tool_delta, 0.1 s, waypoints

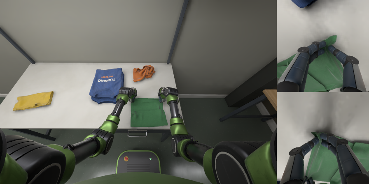R 201 886 485, 0 100 1, 37 1 -93, 3, tips 0 -18 146, 12 1 146, -12 2 146. L -51 887 484, 0 100 1, 54 -1 84, 7, tips 0 23 145, 12 0 146, -12 -2 145. Base. Head 0 57. Camera 1705, 0 84 54, 100 0 0

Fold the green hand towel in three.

R500501504500500499497t500529485i500478488m500480488 L501499503501500500493t500470486i500520488m500519489 B501500500 E498500
